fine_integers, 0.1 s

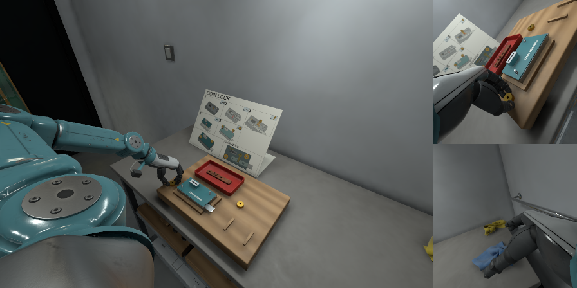R 425 -269 226, 36 77 -53, 92 -38 6, 96, tips 15 -12 123, 21 106 124, 4 106 125. L 283 588 55, 0 0 -100, -99 13 0, 16, tips 15 -32 124, 24 -63 125, 6 -64 125. Base. Head 55 34. Camera 124 72 570, 48 68 -55, 82 -58 0
42495,-26933,22644,-19595,-13595,-11432,9600,1502,-1200,12308,2122,10562,12426,404,10632,12533,28271,58757,5495,-20682,23641,-22,1625,1537,-3217,12367,2441,-6331,12534,585,-6352,12489,0,0,0,9533,5881

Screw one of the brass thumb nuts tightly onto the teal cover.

42495,-26933,22645,-19595,-13595,-11431,9600,1500,-1198,12309,2123,10560,12426,403,10630,12534,28295,58754,5515,-20678,23639,-27,122,1687,-4841,11752,2207,-5327,12244,550,-5595,12165,0,0,0,9516,5882
